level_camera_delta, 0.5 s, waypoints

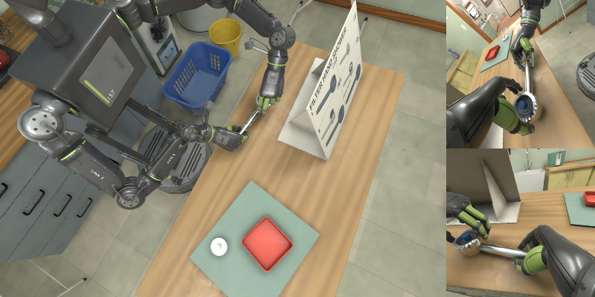R 3 767 338, 43 72 54, 78 0 -63, 10, tips 16 30 124, 15 64 125, 6 45 63, -10 43 56, -22 42 51. L 93 734 450, 0 100 0, 27 0 96, 79, tips 15 0 124, 23 -94 125, 6 -94 126, -10 -40 66, -21 -39 59. Base. Camera 783, -9 94 33, 100 9 0

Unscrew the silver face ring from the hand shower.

R500500499500500500490t502509497i501491498r500500500l500500500 L499500499500584500499t500500500i500499500m500499500l500500500 B500500500
